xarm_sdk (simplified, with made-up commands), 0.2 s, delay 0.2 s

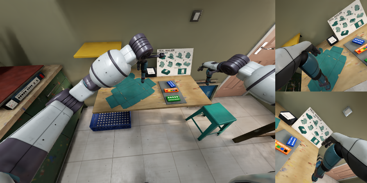R 714 -571 1044, 20 -23 -95, 98 -3 21, 119, tips 21 -14 152, 30 130 154, 6 130 155. L 690 -72 1108, 0 0 -100, -100 0 0, 119, tips 22 14 152, 30 -130 154, 6 -130 154. Base. Head -4 47. Camera 168 -6 1489, 68 -5 -73, -7 -100 0
right.set_servo_cartesian([714.1, -570.6, 1044.0, 167.5, 12.6, 85.7])
right.set_gripper_position(850)
right.move_thumb(21.3, -13.6, 151.9)
right.move_index(29.9, 129.6, 153.6)
right.move_middle(5.8, 130.3, 154.5)
left.set_servo_cartesian([690.0, -72.0, 1108.3, -179.9, 0.0, -90.0])
left.set_gripper_position(850)
left.move_thumb(21.6, 13.6, 151.9)
left.move_index(29.9, -129.7, 153.6)
left.move_middle(5.8, -130.2, 154.5)
base.move(0.0, 0.0, 0.0)
head.move(-4.2, 46.9)

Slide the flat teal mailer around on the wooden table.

right.set_servo_cartesian([749.4, -532.7, 1025.0, 171.1, 11.9, 87.0])
right.move_thumb(21.2, -13.5, 151.9)
right.move_index(30.0, 129.5, 153.6)
left.set_servo_cartesian([690.3, -71.7, 1108.2, -179.9, 0.0, -90.0])
base.move(0.0, -0.1, 0.0)
